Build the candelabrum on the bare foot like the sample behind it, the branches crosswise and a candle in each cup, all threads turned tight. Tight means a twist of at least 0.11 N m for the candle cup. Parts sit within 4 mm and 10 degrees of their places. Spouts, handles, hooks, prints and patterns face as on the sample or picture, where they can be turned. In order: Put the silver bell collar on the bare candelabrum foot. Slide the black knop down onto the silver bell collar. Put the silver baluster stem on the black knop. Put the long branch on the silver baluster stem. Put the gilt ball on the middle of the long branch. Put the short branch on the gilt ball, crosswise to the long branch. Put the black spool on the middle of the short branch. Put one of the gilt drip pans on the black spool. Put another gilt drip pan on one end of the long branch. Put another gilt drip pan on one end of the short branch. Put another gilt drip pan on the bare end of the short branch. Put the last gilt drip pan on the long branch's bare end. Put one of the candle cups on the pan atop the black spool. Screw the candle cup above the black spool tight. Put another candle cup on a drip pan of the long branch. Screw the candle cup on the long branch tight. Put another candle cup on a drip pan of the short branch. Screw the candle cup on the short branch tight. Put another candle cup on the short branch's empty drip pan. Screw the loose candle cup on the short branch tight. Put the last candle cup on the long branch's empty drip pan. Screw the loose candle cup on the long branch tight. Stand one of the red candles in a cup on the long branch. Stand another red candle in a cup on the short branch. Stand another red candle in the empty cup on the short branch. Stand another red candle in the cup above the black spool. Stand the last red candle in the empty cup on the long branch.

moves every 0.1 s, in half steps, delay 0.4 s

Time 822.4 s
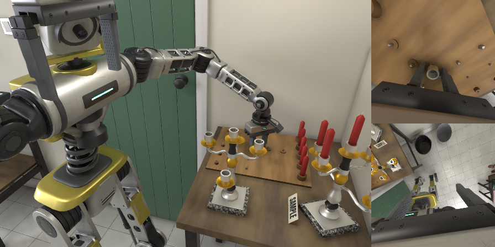C530 R464533338501600500455500411110e404506309 L567661471500600500406500467040e511575506

hold
L500500500500500500494
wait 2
L500478500500492500500
L498454497500480500500
L493424488500456500500
L484404477500434500500
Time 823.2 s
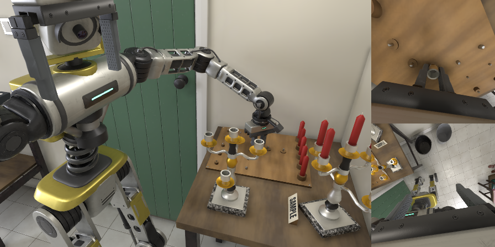C530 R464533338501600500455500411110e404506309 L567661471500600500406500467026e511575506

L474394465500416500500
L464398454501404502500
L455406443501398502500
L450416434501398502500
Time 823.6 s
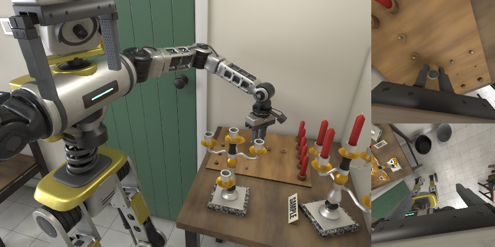C530 R464533338501600500455500411110e404506309 L566649469500600499416500446026e510572508

L447428429501400502500e514486489
L444438424498402501500e521486480
L439452420498408501500
L436468419500416500500
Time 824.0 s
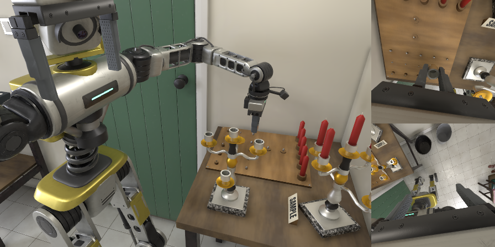C530 R464533338501600500455500411110e404506309 L557627459501600500471500404026e507568511

L446488432501434502500
L462504450498454501500
L477512470498472501500
L488512484500482500500
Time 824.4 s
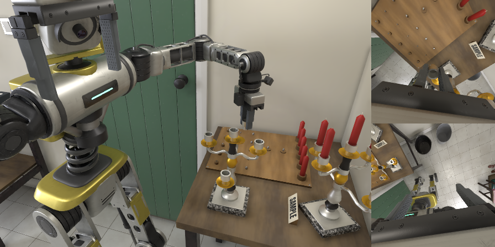C530 R464533338501600500455500411110e404506309 L545615443500600500539500408026e511565508

L495508491
hold
hold
hold
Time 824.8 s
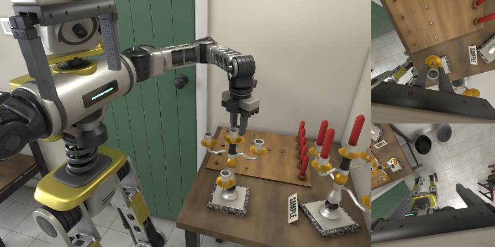C530 R464533338501600500455500411110e404506309 L537616433500600500565500424026e516566502

hold
L504506507
L507512512
L506518510
L502522503
L500516500
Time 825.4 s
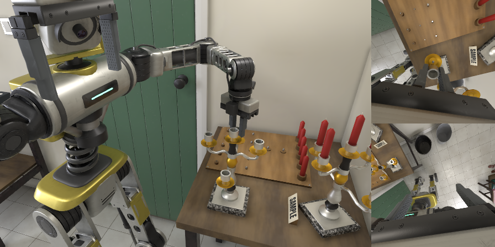C530 R464533338501600500455500411110e404506309 L537617432500600500567500425026e516567501

hold
hold
hold
L500504500500544500500
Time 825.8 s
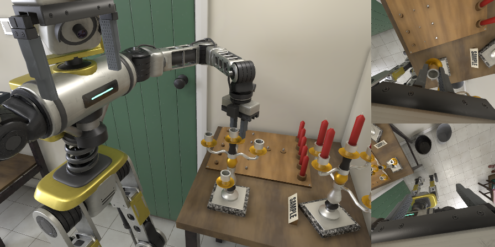C530 R464533338501600500455500411110e404506309 L538620434500600500567500425026e515568503

L500504500500590500500
L500504500500610500500e500496500
L499504498501612502500
L499504498501612502500
L499504498500612500500
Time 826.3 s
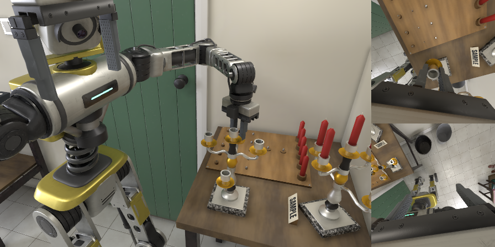C530 R464533338501600500455500411110e404506309 L538620434500600500557500418026e515568503

L499504498500612500500
L500504500500612500500
L500504500500612500500e500496500
L500504500500612500500
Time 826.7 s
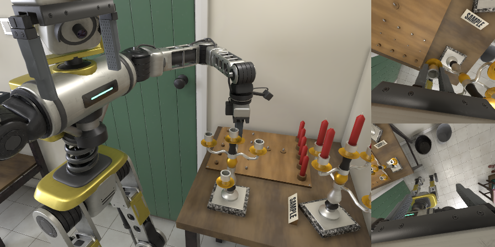C530 R464533338501600500455500411110e404506309 L538620434500600500480500402026e515567502

L500504500500612500500
L498504501500612500500
L498504501500612500500
L500504500500612500500
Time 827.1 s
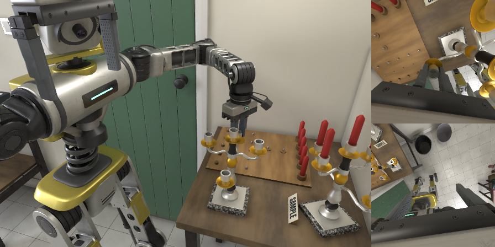C530 R464533338501600500455500411110e404506309 L538620434500600500415500447026e515567503

L500504500500612500500e502492499
L498504501500612500500
L498504501500612500500
L500504500500612500500
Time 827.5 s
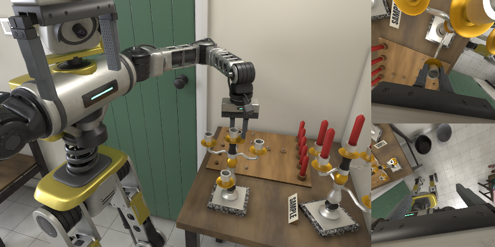C530 R464533338501600500455500411110e404506309 L538620434500600500403500526026e515567503

L500504500500612500500
L500504500500612500500
L500504500500612500500
L500504500500612500500
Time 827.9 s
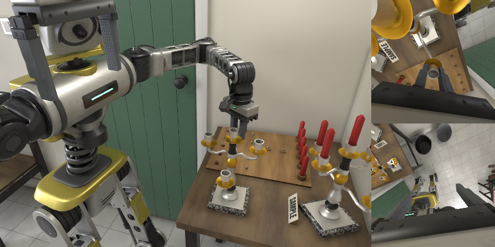C530 R464533338501600500454500411110e404506309 L538620434500600500453500588026e515567503

L500504500500612500500
L500504500500602500510e499494503
L500504500500550500508
L500500500500490500500
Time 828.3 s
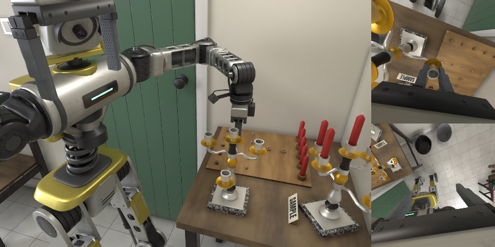C530 R464533338501600500455500411110e404506309 L538621434500600500532500595026e515567503

L500498500500436500500
L500498500500402500500
L500500500500388500500
L500500500500386500500
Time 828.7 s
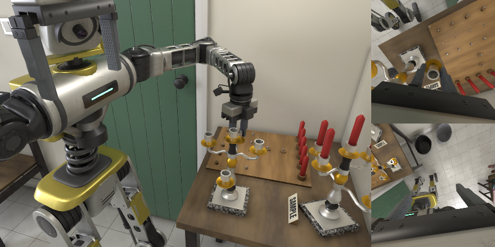C530 R464533338501600500455500411110e404506309 L538621434500600500582500557034e515566503

L500500500500384500500
L499500498500384500500e499496503
L499500498500386500500
L500500500500386500500
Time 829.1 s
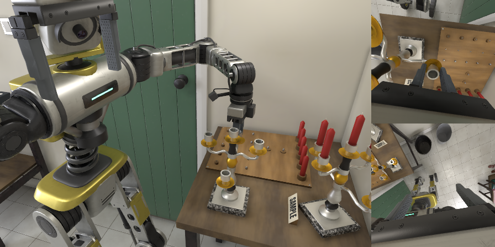C530 R464533338501600500455500411110e404506309 L538621434500600500533500594034e515567503

L500500500500384500500
L502500499500384500500
L502500499500386500500
L500500500500386500500e500498500
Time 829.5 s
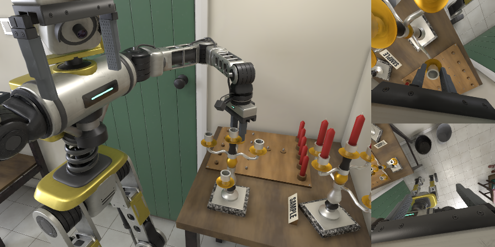C530 R464533338501600500455500411110e404506309 L538621434500600500451500587034e515567503

L500500500500386500500
L500500500500386500500
L500500500500384500500
L500500500500384500500e502496496
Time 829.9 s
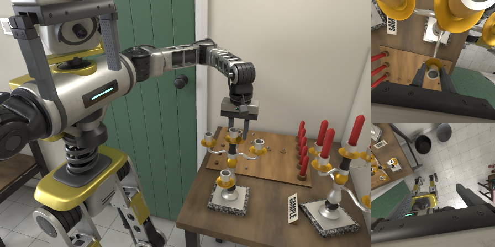C530 R464533338501600500455500411110e404506309 L538621434500600500402500521034e515568502

L500500500500386500500
L501500502500386500500
L501500502500386500500
L500500500500384500500
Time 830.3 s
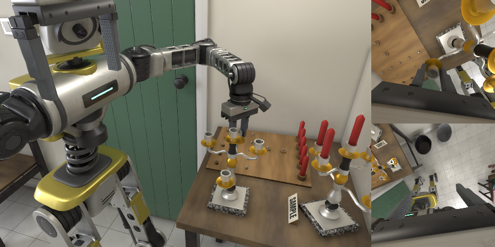C530 R464533338501600500455500411110e404506309 L538621434500600500420500440034e515568503

L500500500500384500500
L500500500501386502500e502494499
L500500500501386502500
L500500500500390500500
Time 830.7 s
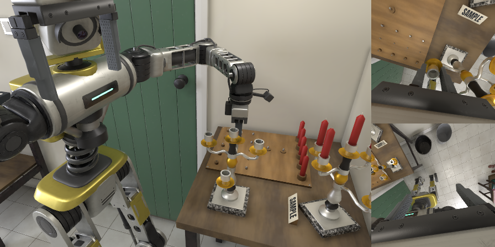C530 R464533338501600500454500411110e404507309 L538621434500600500491500400034e515567503

L500502500500410500500
L500500500500438500500
L500500500500468500500
hold
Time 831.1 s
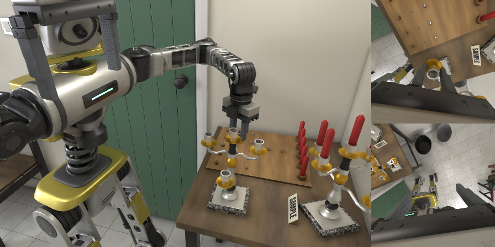C530 R464533338501600500455500411110e404506309 L538621434500600500569500428034e515567502

L500500500500498500500
hold
hold
L500502500500546500487
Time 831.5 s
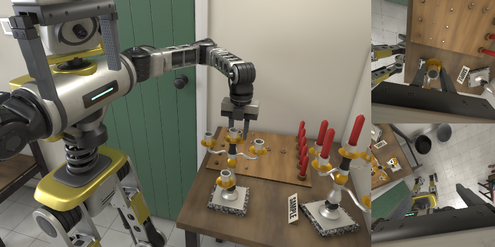C530 R464533338501600500455500411110e404506309 L538621434500600500595500469034e515568503

L500502500500594500500
L500502500500612500500
L500502500500612500500
L500502500500612500494e499494503
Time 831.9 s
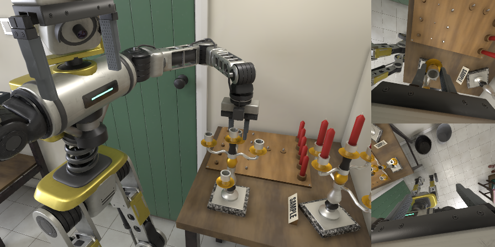C530 R464533338501600500455500411110e404506309 L538621434500600500594500466034e515568503

L500502500500614500500
L500502500500614500500
L500502500500614500500
L500502500500612500500
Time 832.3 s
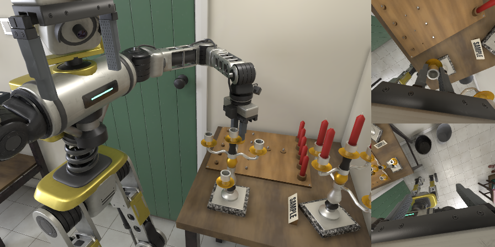C530 R464533338501600500455500411110e404506309 L538621434500600500531500405026e515568502

L500502500500612500500
L500502500500614500500
L499502498500614500500e502492499
L499502498500614500500
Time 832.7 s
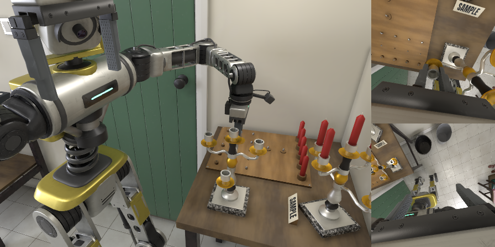C530 R464533338501600500455500411110e404506309 L538621434500600500459500409026e515567502

L499502498500614500500
L500502500500612500500
L500502500500612500500
L500502500500614500500
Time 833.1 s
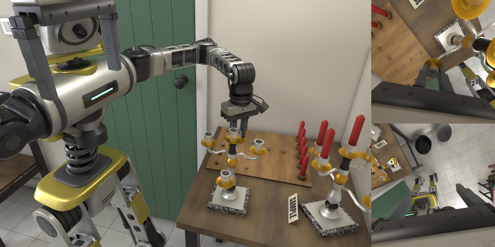C530 R464533338501600500454500411110e404506309 L538621434500600500405500469026e515567502

L498502501500614500500
L498502501500612500500
L498502501500612500500e500494500
L498502501500614500500
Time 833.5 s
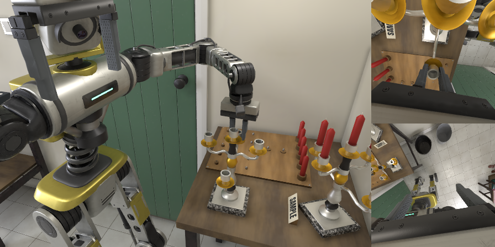C530 R464533338501600500455500411110e404506309 L538621434500600500413500550026e515567503

L498502501500614500500
L498502501500612500500
L500502500500612500500
L500502500500614500500
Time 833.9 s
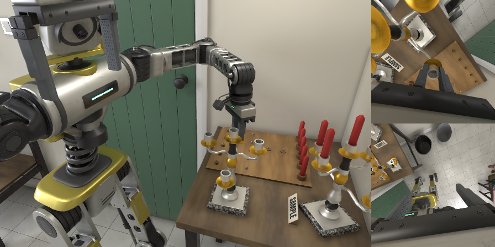C530 R464533338501600500455500411110e404506309 L538621434500600500479500598026e515567503

L500502500500604500510
L500500500500550500508
L500500500500488500500e499492503
L500498500500436500500
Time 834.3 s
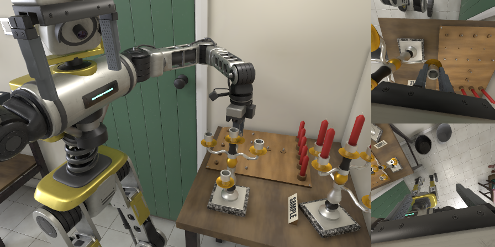C530 R464533338501600500455500411110e404506309 L538621434500600500559500581026e515567503

L500498500500402500500
L498500501500388500500
L500500500500386500500
L500500500500384500500
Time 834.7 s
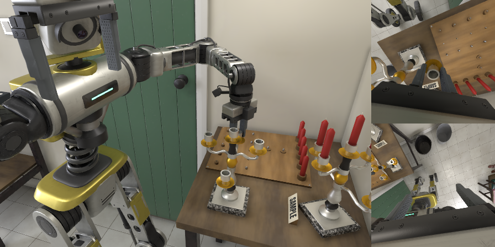C530 R464533338501600500455500411110e404506309 L538621434500600500574500567034e515567503

L500500500500384500500
L500500500500386500500e502496496
L502500499500386500500
L502500499500384500500
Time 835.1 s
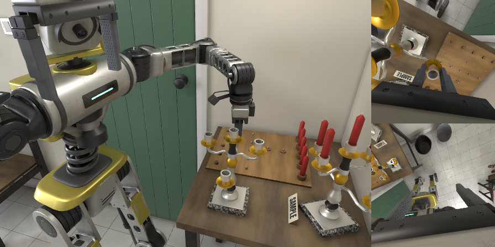C530 R464533338501600500455500411110e404506309 L538621434500600500502500600034e515567503

L500500500500384500500
L500500500500386500500
L500500500500386500500
L500500500500386500500e500496500
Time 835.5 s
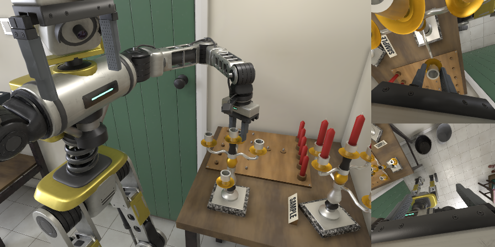C530 R464533338501600500454500411110e404507309 L538621434500600500426500568034e515567503

L500500500500386500500
L500500500500384500500
L500500500500384500500
L502500499500386500500
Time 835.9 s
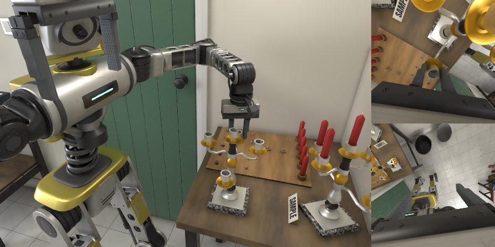C530 R464533338501600500455500411110e404506309 L538621434500600500401500489034e515568502

L500500500500386500500
L500500500500386500500e499494503
L500500500500384500500
L500500500500384500500
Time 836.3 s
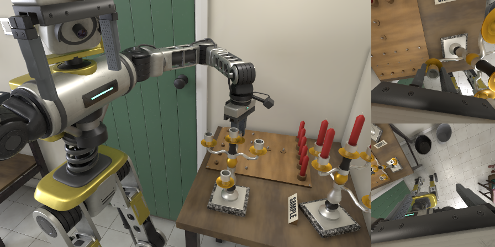C530 R464533338501600500455500411110e404506309 L538621434500600500443500418034e515567502

L500500500500386500500
L501500502500386500500
L501500502501390502500
L498500501501410502500
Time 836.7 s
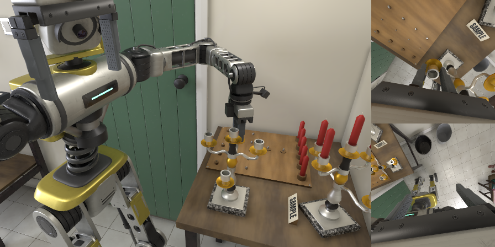C530 R464533338501600500454500411110e404506309 L538621434500600500524500403034e515567503

L499500498500438500500
L500500500500468500500
L500500500500488500500
hold
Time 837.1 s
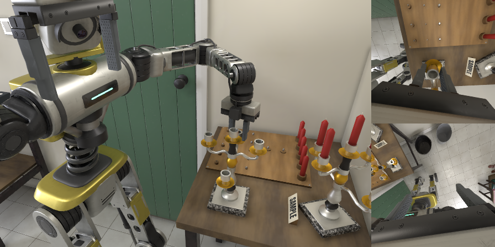C530 R464533338501600500455500411110e404506309 L538621434500600500587500450034e515568503

hold
L500502500500548500487e499492503
L500504500500594500500
L500502500500612500500
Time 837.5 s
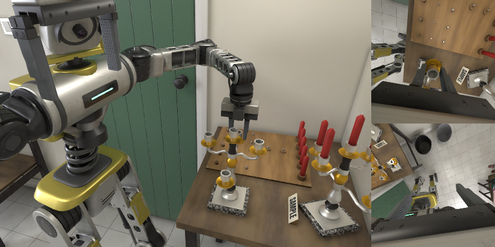C530 R464533338501600500455500411110e404506309 L538621434500600500595500470034e515568503

L500502500500612500500
L500502500500614500494
L500502500500614500500
L500502500500614500500
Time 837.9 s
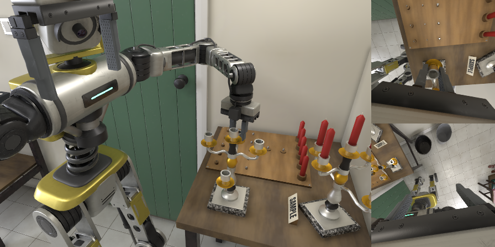C530 R464533338501600500455500411110e404506309 L538621434500600500574500432026e515567503

L500502500500612500500e502492499
L500502500500612500500
L500502500500614500500
L500502500500614500500
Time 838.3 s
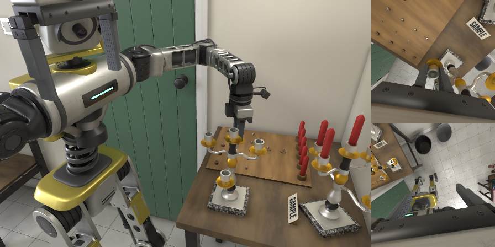C530 R464533338501600500455500411110e404506309 L538621434500600500499500400026e515568503

L499502498500614500500
L499502498500614500500
L499502498500612500500
L500502500500612500500
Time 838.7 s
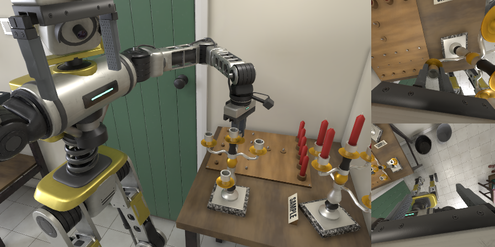C530 R464533338501600500454500411110e404506309 L538621434500600500425500434026e515567502

L500502500500614500500e500496500
L500502500500614500500
L498502501500614500500
L498502501500612500500
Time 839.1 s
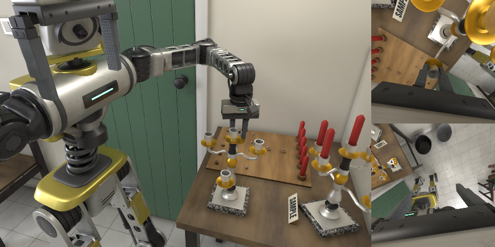C530 R464533338501600500455500411110e404506309 L538621434500600500401500511026e515567502

L498502501500612500500
L498502501500614500500
L500502500500614500500e499494503
L500502500501612502500
